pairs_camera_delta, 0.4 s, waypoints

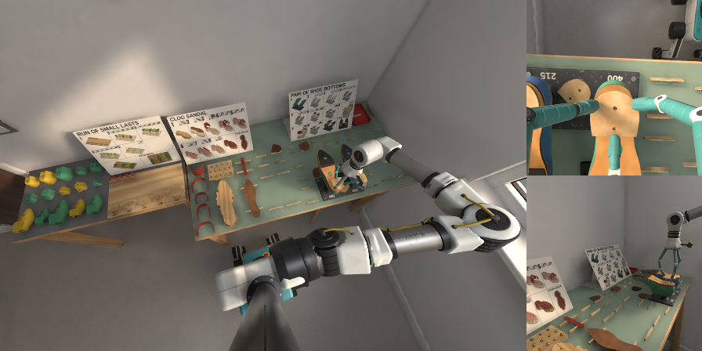R 382 36 990, 0 41 91, -97 -20 10, 45, tips 0 -27 199, 26 15 200, -26 15 200. Base. Camera 1880, -1 -41 -91

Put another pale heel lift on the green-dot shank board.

position x=+0 y=+3 z=+9 rotation rx=+0.4 ry=+0.2 rz=+0.5 grip=-15 thumb thumb_x=+0 thumb_y=+7 thumb_z=-1 index index_x=-9 index_y=-5 index_z=-2 middle middle_x=+8 middle_y=-5 middle_z=-2 | base forward=+0 left=+0 turn_left=+0.0
